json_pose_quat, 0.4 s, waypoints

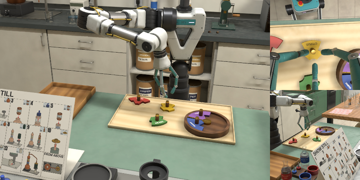R 417 -97 855, -6 21 -98, 70 71 11, 36, tips 0 -24 199, 21 12 199, -22 12 200. Camera 1766 -174 1516, -90 -5 -43, -6 100 1
{"arm": {"position": [0.417, -0.097, 0.855], "rotation": [0.066, -0.371, -0.922, -0.085], "gripper": 0.036, "thumb": [0.000, -0.024, 0.199], "index": [0.021, 0.012, 0.199], "middle": [-0.022, 0.012, 0.200]}}

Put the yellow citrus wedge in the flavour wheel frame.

{"arm": {"position": [0.415, -0.093, 0.803], "rotation": [0.063, -0.369, -0.924, -0.083]}}
